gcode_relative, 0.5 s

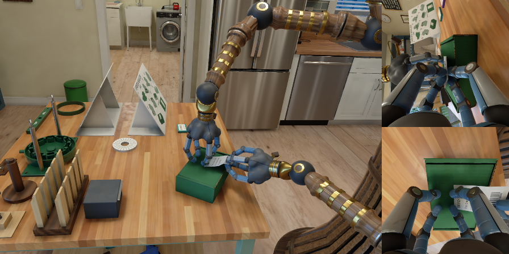R 705 2 93, 1 0 -100, -48 88 -1, 41, tips 0 -29 179, 29 -2 179, -3 31 179, -30 2 179. L 591 35 108, 82 -49 -31, -55 -49 -68, 4, tips 0 16 174, 13 3 171, 1 -7 170, -12 0 176. Base. Camera 655 959 748, 9 -87 -48, -99 -13 5

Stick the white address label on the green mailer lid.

T1 G91 G1 X0.0 Y0.0 Z0.0 A0.0 B0.0 C0.0 S42.8
T1 M100 (index) -0.8 1.9 -1.5
T1 M100 (middle) 3.5 -1.9 -0.3
T1 M100 (ring) 1.1 -1.5 -0.3
T2 G91 G1 X-6.5 Y2.0 Z-0.1 A0.0 B0.0 C0.0 S10.4
T2 M100 (thumb) 0.0 3.8 2.2
T2 M100 (index) 6.8 -0.1 3.5
T2 M100 (middle) 0.9 -5.8 4.0
T2 M100 (ring) -7.4 -2.0 4.6
